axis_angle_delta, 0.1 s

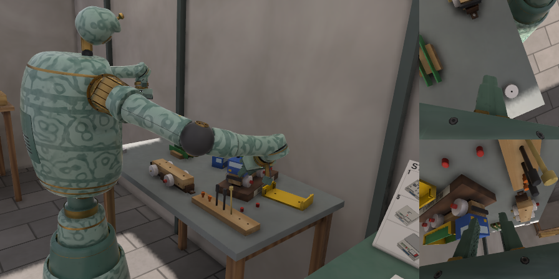R 484 -386 152, 8 70 -71, -99 11 0, 31. L 397 321 223, -17 -30 -94, -87 49 0, 0. Base. Camera -311 -1284 658, 55 78 -31, 82 -56 4

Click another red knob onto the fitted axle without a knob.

right position: 0.0 0.1 0.0; rotation: -0.77 -0.38 -0.50 0.1
left position: 0.0 0.1 0.0
base: 1.7 -3.2 2.4
